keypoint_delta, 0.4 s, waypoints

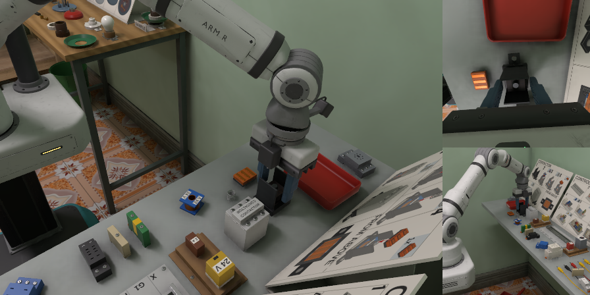R 121 455 448, 0 100 0, 66 0 -75, 50. Camera 502, 3 63 77, 100 -4 0

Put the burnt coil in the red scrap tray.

R500511500501500500501500500
